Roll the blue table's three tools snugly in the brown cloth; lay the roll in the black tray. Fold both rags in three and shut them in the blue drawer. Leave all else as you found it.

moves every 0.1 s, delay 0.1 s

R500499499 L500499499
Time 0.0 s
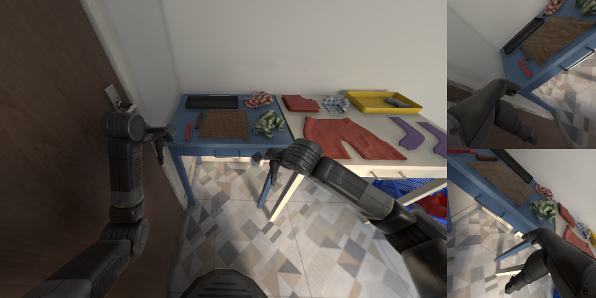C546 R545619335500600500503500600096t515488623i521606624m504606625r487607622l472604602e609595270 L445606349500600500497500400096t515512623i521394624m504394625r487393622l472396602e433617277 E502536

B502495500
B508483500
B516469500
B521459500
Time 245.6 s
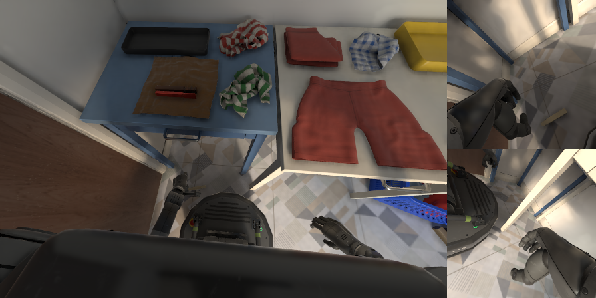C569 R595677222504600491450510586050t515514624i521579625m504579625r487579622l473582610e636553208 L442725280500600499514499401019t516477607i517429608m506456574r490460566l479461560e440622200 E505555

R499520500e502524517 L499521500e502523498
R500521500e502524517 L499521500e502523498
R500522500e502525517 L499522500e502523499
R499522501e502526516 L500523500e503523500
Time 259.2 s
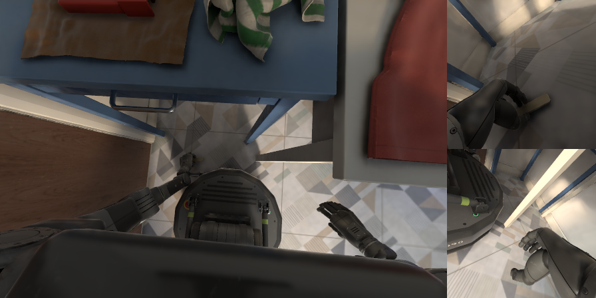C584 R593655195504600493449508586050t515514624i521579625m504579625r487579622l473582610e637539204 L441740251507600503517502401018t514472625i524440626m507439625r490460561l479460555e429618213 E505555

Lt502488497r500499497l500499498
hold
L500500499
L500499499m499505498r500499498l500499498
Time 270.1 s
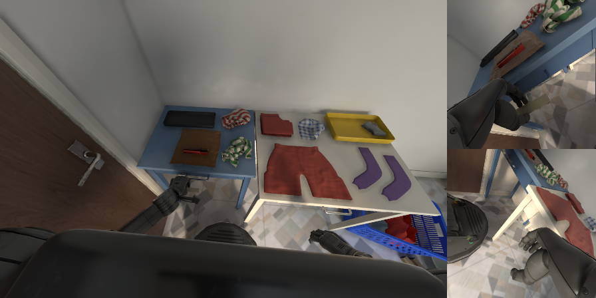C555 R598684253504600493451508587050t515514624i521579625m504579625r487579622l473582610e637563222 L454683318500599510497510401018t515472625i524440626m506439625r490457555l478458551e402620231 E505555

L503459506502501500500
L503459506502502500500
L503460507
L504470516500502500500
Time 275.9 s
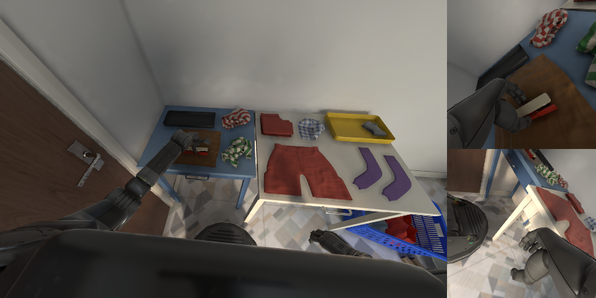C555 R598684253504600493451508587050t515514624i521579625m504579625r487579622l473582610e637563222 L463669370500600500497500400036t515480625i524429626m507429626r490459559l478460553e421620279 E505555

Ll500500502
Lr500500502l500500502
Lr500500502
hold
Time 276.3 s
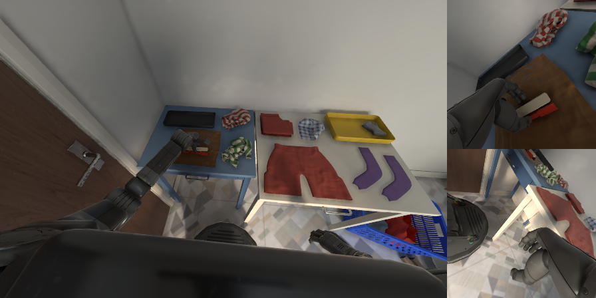C555 R598684253504600493451508587050t515514624i521579625m504579625r487579622l473582610e637563222 L463669370500600500497500400037t515479625i524427626m507428626r490459564l478460558e421620279 E505555

Lr500500502l500500501
hold
hold
Ll501501501
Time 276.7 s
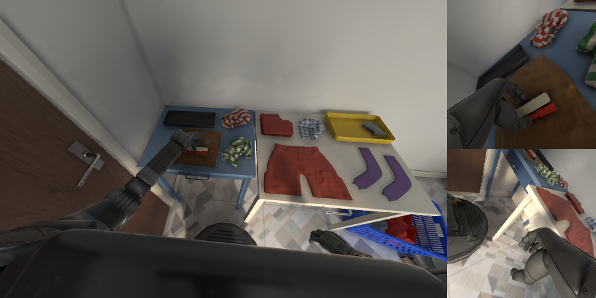C555 R598684253504600493451508587050t515514624i521579625m504579625r487579622l473582610e637563222 L463669370500600500497500400037t515479625i524427626m507428626r490459566l478460559e421620279 E505555

hold
hold
hold
hold
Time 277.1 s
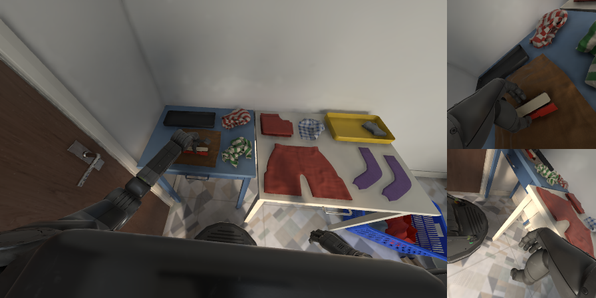C555 R598684253504600493451508587050t515514624i521579625m504579625r487579622l473582610e637563222 L463669370500600500497500400037t515479625i524427626m507428626r490460566l479461560e421620279 E505555

L500497501
L500491500
L499485500
L498483500
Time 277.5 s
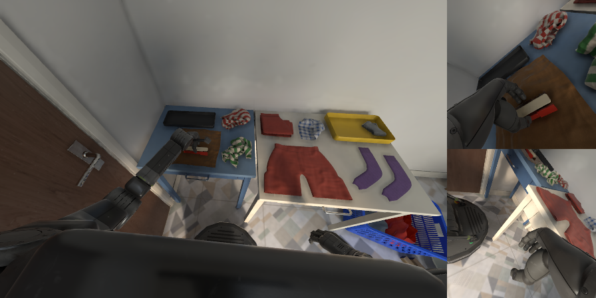C555 R598684253504600493451508587050t515514624i521579625m504579625r487579622l473582610e637563222 L463667370500600500497500400037t515479625i524427626m507428626r490460566l479461560e420620279 E505555

L492483497
L481482491499502500500
L471481485499504500500
L467480483499505500500
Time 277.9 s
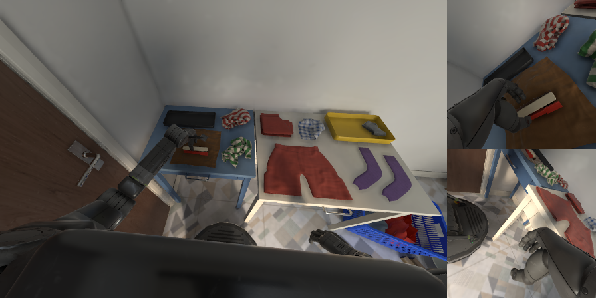C555 R598684253504600493451508587050t515514624i521579625m504579625r487579622l473582610e637563222 L459660368500600500496500400037t515479625i524427626m507428626r490460566l479461560e416619278 E505555

L473483486
L486491493
hold
hold
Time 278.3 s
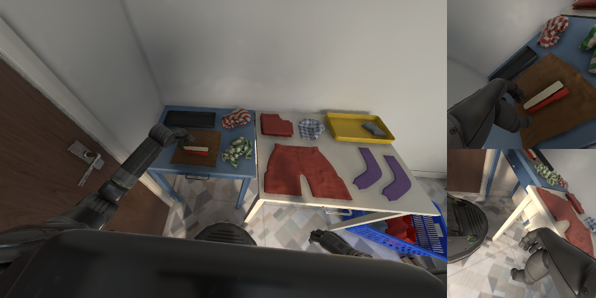C555 R598684253504600493451508587050t515514624i521579625m504579625r487579622l473582610e638563222 L451655364500600500492500400037t515479625i524427626m507428626r490460566l479461560e407616274 E505555

L500500501500501500500
hold
L499500500
hold
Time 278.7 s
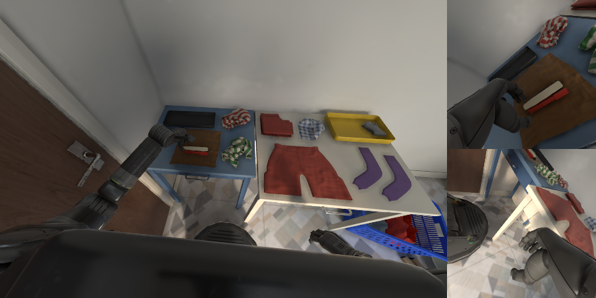C555 R598684253504600493451508587050t515514624i521579625m504579625r487579622l473582610e637563222 L451655364500600500491500400037t515479625i524427626m507428626r490460566l479461560e406616273 E505555

hold
Le506504498
L500500501e517512494
Le527519490
Le534521489
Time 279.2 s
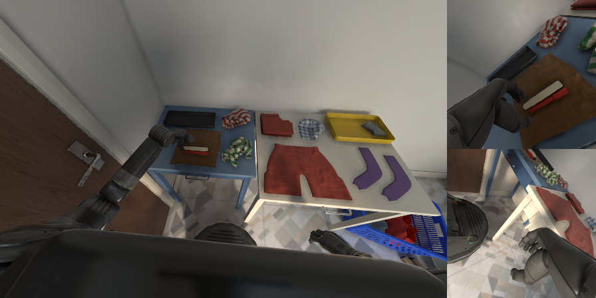C555 R598684253504600493451508587050t515514624i521579625m504579625r487579622l473582610e637563222 L451655364500600500491500400037t515479625i524427626m507428626r490460566l479461560e409618272 E505555

Le537519490
Le539517491
Le540514492
Le533510495
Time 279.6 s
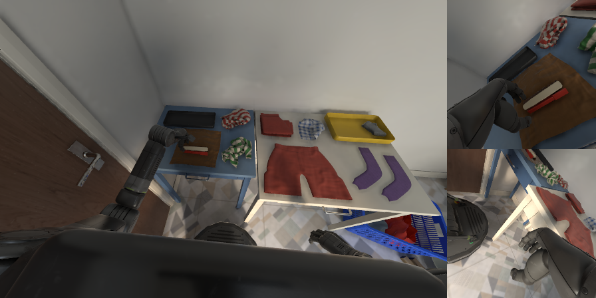C555 R598684253504600493451508587050t515514624i521579625m504579625r487579622l473582610e637563222 L451655364500600500491500400037t515479625i524427626m507428626r490460566l479461560e423626269 E505555

hold
hold
hold
hold
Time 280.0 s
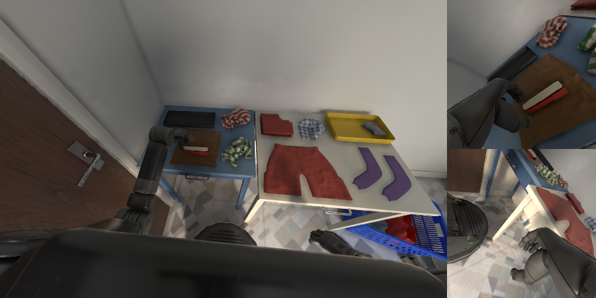C555 R598684253504600493451508587050t515514624i521579625m504579625r487579622l473582610e637563222 L451655364500600500491500400037t515479625i524427626m507428626r490460566l479461560e431628267 E505555

hold
hold
Rt500497501i500505501m500502500r500499499
Rt500488501i501513502m500509501r500483493l501493500
Rt500480500i502521500m501519501r501469477l504473490
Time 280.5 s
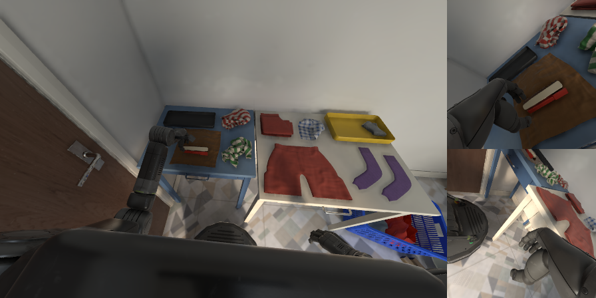C555 R598684253504600493451508587055t515512625i521583626m504581625r487578621l473581610e637563222 L451655364500600500491500400037t515479625i524427626m507428626r490460566l479461560e431628267 E505555

Rt500479498i502519498m502522500r503465455l506460471
Ri502512498m502517499r502480455l504469455
Rl502488463
Rl501499484
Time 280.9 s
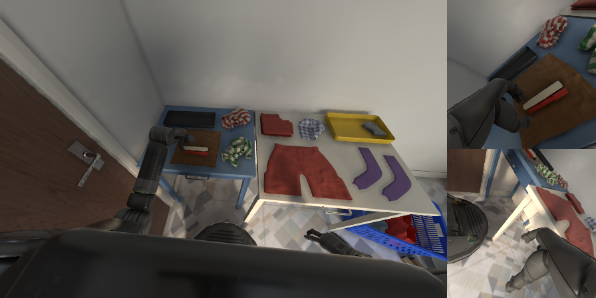C555 R598684253504600493451508587096t515489623i524604625m506605626r490540571l478538571e637563222 L451655364500600500491500400037t515479625i524427626m507428626r490460566l479461560e431628267 E505555

Rr500500498
Rr500500499l500500498
Le510502499
Rl500500498 Le515503498
L499500500
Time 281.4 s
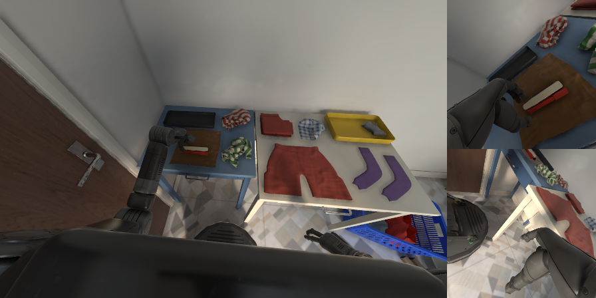C555 R598684253504600493451508587096t515488623i524604625m506606626r490540566l478539561e637563222 L451655364500600500491500400037t515479625i524427626m507428626r490460566l479461560e432628267 E505555

hold
hold
hold
R493488506501499500500t501502501i500498501m500497500 L500500498500504500500e488499499
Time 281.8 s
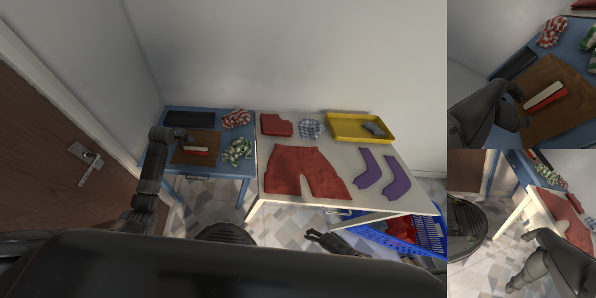C555 R598684253504600493451508587096t515488623i524604625m506606626r490540566l478539560e637563222 L450655364500600500491500400037t515479625i524427626m507428626r490460566l479461560e434629267 E505555

R487477511502498501500t500508501i500492500m500492499 L500500495500509500500e476497498
R483469514502497501500t500511501i500489500m500489500 L499500493500513500500e474496497
R483470513502497501500t500512500i500490499m500488500 L499500492500513499500
R483469514502497501500t500512500i500489500m500488500 L500499492500513499500
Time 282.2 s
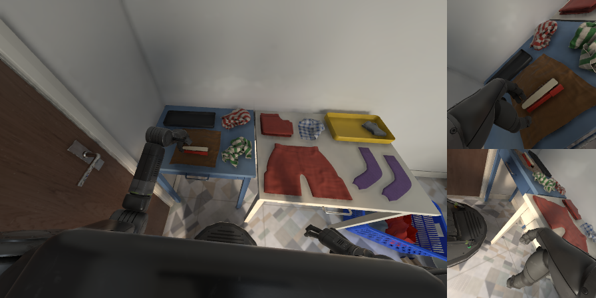C555 R593675257503600495448506585082t515498624i524593625m506597625r490540566l478539560e638558225 L451655362499600500479500402037t515479625i524427626m507428626r490460566l479461560e428628266 E505555

R483471514502498501500t500512500i500487500m500488500 L500499492500513499500
R483470514502498502500t500514500i500488500m500488500 L500499493500513500500
R483470513502497502500t500512500i500489500m500488500 L500500493500513500500
R483470514502497501500t500509500i500495500m500495500 L500500493500513500500
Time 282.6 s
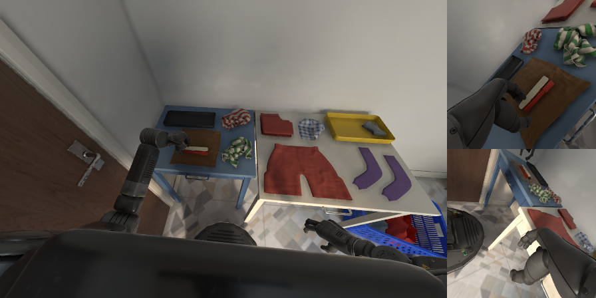C555 R587664262501600498445502584050t515514624i524578625m506581625r490540566l478539560e638550229 L451655358500600500462500407037t515479625i524427626m507428626r490460566l479461560e422627265 E505555

R482472515502497501500t500502500i500497500m500495500 L499500493500512500500
R476480519501496501500t500498500m500499500 L499500492499512499500
R470489522500494500500t500502500i500497500m500497500r500501499l501500499 L499500492499512499500
R470495520500494500500t500502500i500499500r500501500 L500501493500511500500
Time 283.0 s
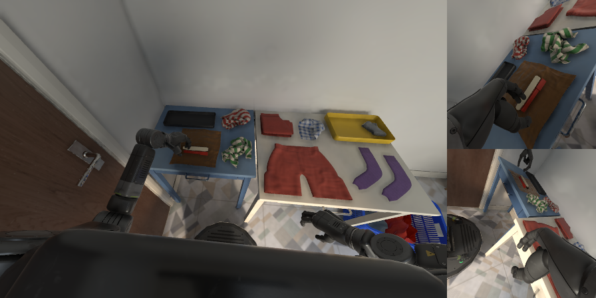C555 R579655269500600500441500581041t515518624i524574625m506575625r490540566l478539560e638543232 L451655355500600500447500415037t515479625i524427626m507428626r490460566l479461560e418625264 E505555

R477497515500495500500t500504500i500498500 L500501494500508500500
R484498513500497500500t500501500i500501500 L500501495500506500500
R485498513500497500500e498530475 L500500495500506500500
R479497517500496500500t500499500e494545473 L500501494500508500500
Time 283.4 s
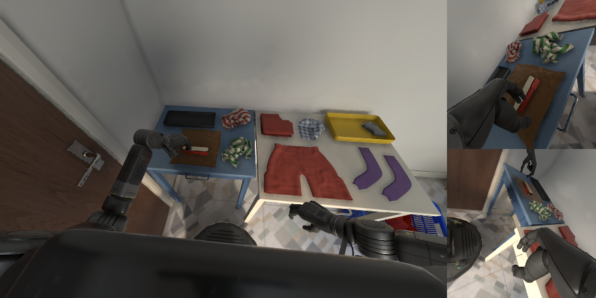C555 R571654275501600500436501577037t515521625i524572625m506573625r490541566l479539560e639553229 L451655353500600500438500422037t515479625i524427626m507428626r490460566l479461560e414624263 E505555

R470496522501493500500e490557479 L500501493500510500500
R463495525500491500500e486564492 L500501492500512499500
R461495525500491501500 L500501491500513499500
R463495526500492500500 L499501491499513500500
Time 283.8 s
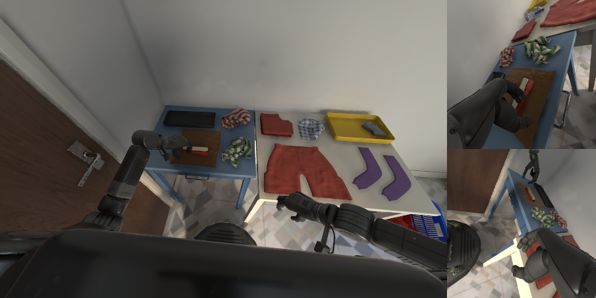C555 R560652283501600500430500571038t515520625i524573625m506573625r490541566l479539560e635573222 L452656350500600500428501431037t515479625i524427626m507428626r490460566l479461560e412623263 E505555

R465495526500492500500 L500502491499513500500
R465495526500492500500 L500501491500513500500
R465495526500492500500 L500501491500512500500t500499500i499501500
R463498526500493500500 L500501491500512500500t500500499i499500500m500499500
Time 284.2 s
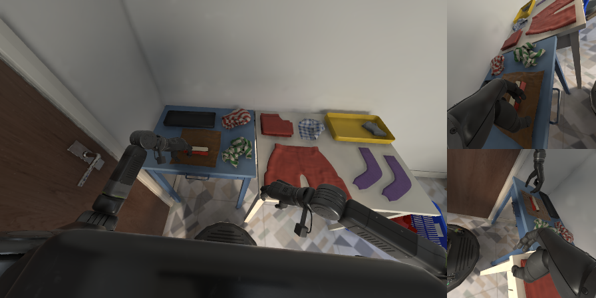C555 R546651293500600500423500563038t515520625i524573625m506573625r490541566l479539560e627594229 L452656346500600500417500445037t515479625i524427626m507428626r490460566l479461560e409621263 E505555

R462502525500493500500 L500502491500512500500
R461506525500494500500 L499502491500512500500
R460507525500494500500 L498502491500512500500
R460507525500494500500 L498501491499512499500
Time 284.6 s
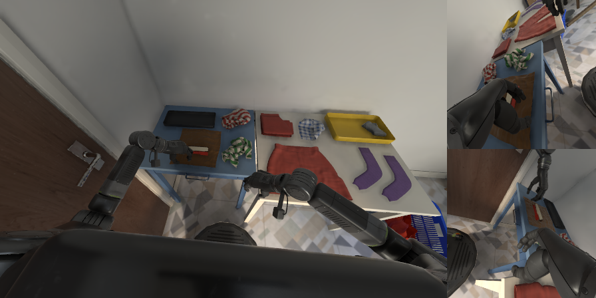C555 R531652303501600500417501556038t515520625i524573625m506573625r490541566l479539560e614609242 L452657342500600500409500459037t515479624i523427626m507427626r490460566l479461560e406620263 E505555

R460506525500493501500 L499501490499512500500
R461506525501493501500 L499501490500512500500
R461507524501494500500 L499502490500512500500
R461507524501494500500 L499502490500511500500
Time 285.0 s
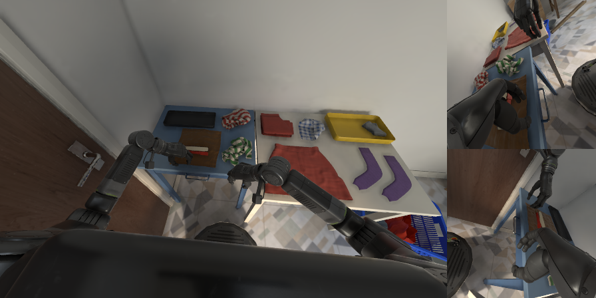C555 R516655312500600500412500548038t515520625i524573625m506573625r490541566l479539560e601617255 L451658338500600500403500475037t515479624i523427626m507427626r490460566l479461560e404619263 E505555

R460506524500494500500 L499502490500511500500
R461506525500494501500 L499501490500512500500
R461506524500494501500 L500501491500512500500
R472505518501495500500 L500500493500509500500
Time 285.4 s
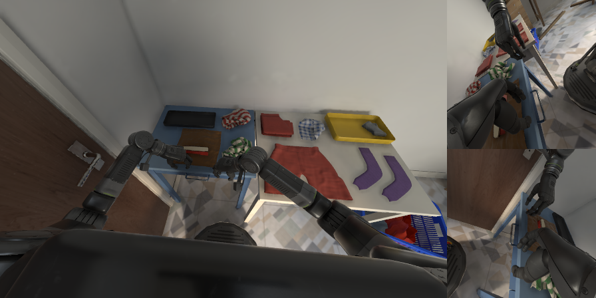C555 R500658322500600499409501540038t515520625i524573625m506573625r490541566l479539560e586619267 L451659335500600500400500490037t515479624i523427626m507427626r490460566l479461560e403617263 E505555

R487501508
R499500501
L502499499
hold
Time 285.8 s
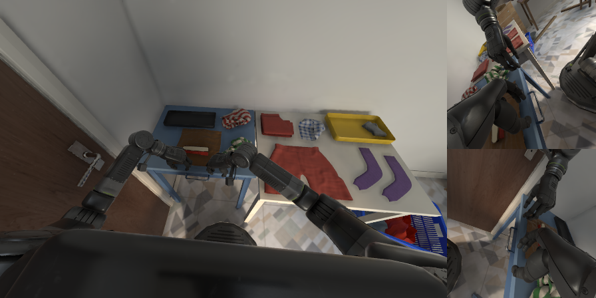C555 R494659326501600500407501537038t515520625i524573625m506573625r490541566l479539560e579619272 L451659333500600500400500496037t515479624i523427626m507427626r490460566l479461560e402617264 E505555

hold
hold
L501499499
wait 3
L501498499e506504499
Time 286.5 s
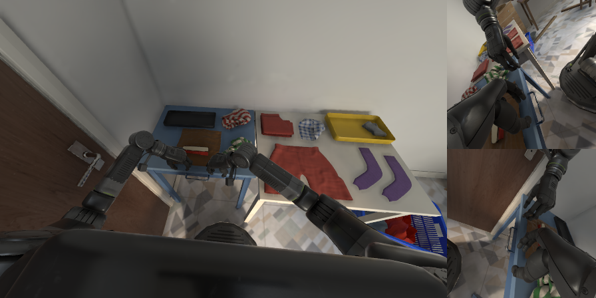C555 R494659326501600500407500537038t515520625i524573625m506573625r490541566l479539560e579619272 L451659333500600500400500496037t515479624i523427626m507427626r490460566l479461560e402617264 E505555

Le514510498
R502500500 Le521514497
Le525515497
hold
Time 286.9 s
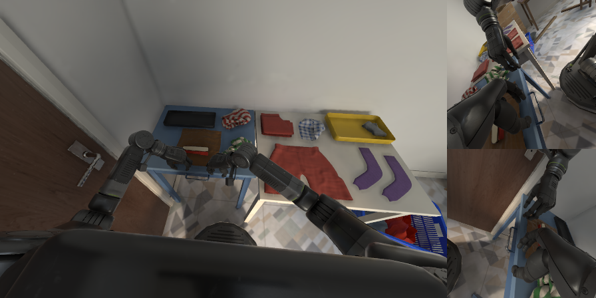C555 R495659326501600500407500537038t515520625i524573625m506573625r490541566l479539560e579619272 L451659333500600500400500496037t515479624i523427626m507427626r490460566l479461560e407620263 E505555

Le510505500
R500499499
hold
hold
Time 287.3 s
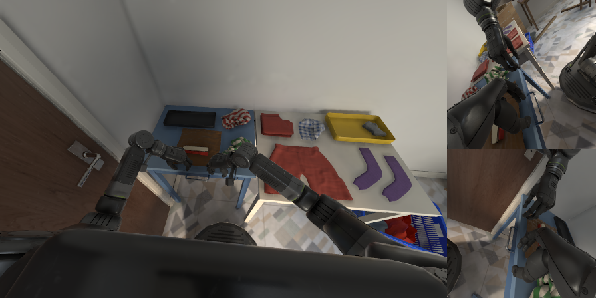C555 R495659326501600500407500537038t515520625i524573625m506573625r490541566l479539560e579619272 L451659333500600500400500496037t515479624i523427626m507427626r490460566l479461560e412623262 E505555

hold
B501500501
B509502505
B523505513
B537508521
